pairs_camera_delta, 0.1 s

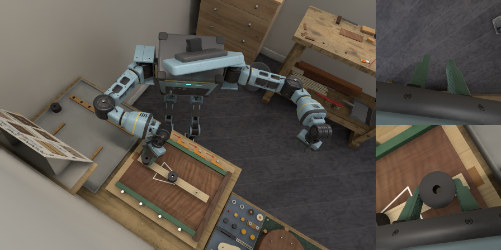R -217 182 1197, -49 72 49, -69 -67 29, 52. L 625 119 1261, -4 43 90, -72 -64 27, 30. Base. Camera 1267, 9 -47 -88

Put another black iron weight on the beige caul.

R: position x=+11 y=+2 z=-2 rotation rx=-0.1 ry=-0.4 rz=-0.8 grip=-10 | L: position x=+0 y=-1 z=+0 rotation rx=-0.1 ry=-0.1 rz=+0.0 | base forward=+0 left=+0 turn_left=+0.0
